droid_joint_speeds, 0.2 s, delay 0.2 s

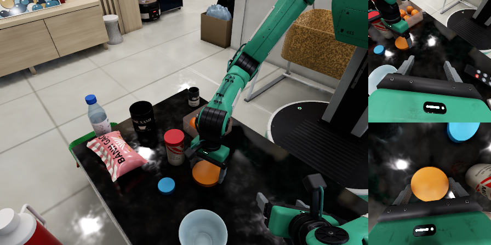R joints 32 14 -33 77 26 -90 12, 651 -169 17, 13 3 -99, 26 -96 0, 95. L joints 57 11 -45 46 90 -105 65, 657 72 159, -50 -58 -64, -65 74 -15, 80. Torso joints 376. Camera 974 143 654, -45 -58 -68, -76 64 -4

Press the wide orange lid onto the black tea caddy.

[0.16, 0.03, 0.09, 0.35, 0.10, -0.48, 0.08, 0.24, 0.00, 0.00, 0.00, 0.00, 0.00, 0.00, 0.00, 0.27, 0.000]
